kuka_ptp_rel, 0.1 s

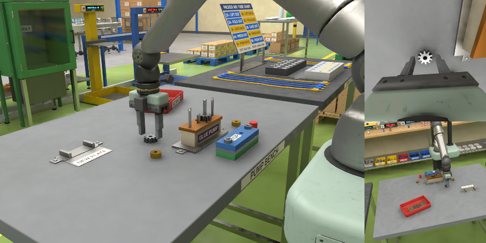R joints 18 52 14 87 -15 44 -87, 621 -88 29, -1 0 -100, -100 1 1, 54. Torso joints 582. Base. Camera 6 637 383, 54 -78 -32, -83 -56 -1

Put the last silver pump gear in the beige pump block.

PTP_REL {A1 -0.05, A2 0.56, A3 -0.09, A4 -0.24, A5 -0.11, A6 -0.30, A7 0.02}
